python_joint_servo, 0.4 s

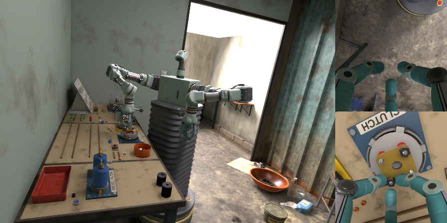R joints 104 27 -113 112 -108 84 -125, 445 -103 98, 0 0 -100, 100 3 0, 17, tips 0 -16 146, 14 8 146, -15 8 146. L joints 120 66 -125 133 -113 91 -125, 352 312 127, 0 0 -100, -95 -32 0, 24, tips 0 20 147, 17 -10 147, -17 -10 147. Torso joints 389. Base. Camera 1381 847 550, -80 -55 -24, -58 80 13
right.servo_j([1.817, 0.476, -1.964, 1.952, -1.891, 1.466, -2.176])
right.gripper.move(0.017)
right.move_thumb(0.000, -0.016, 0.146)
right.move_index(0.014, 0.008, 0.146)
right.move_middle(-0.015, 0.008, 0.146)
left.servo_j([2.101, 1.148, -2.182, 2.325, -1.978, 1.593, -2.179])
left.gripper.move(0.024)
left.move_thumb(0.000, 0.020, 0.147)
left.move_index(0.017, -0.010, 0.147)
left.move_middle(-0.017, -0.010, 0.147)
torso.move(0.389)
base.move(0.000, 0.000, 0.000)

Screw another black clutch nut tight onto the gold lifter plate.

right.servo_j([1.817, 0.475, -1.971, 1.951, -1.890, 1.458, -2.232])
right.gripper.move(0.007)
right.move_thumb(0.000, -0.015, 0.146)
right.move_index(0.008, 0.005, 0.146)
right.move_middle(-0.008, 0.005, 0.147)
left.move_index(0.017, -0.011, 0.147)
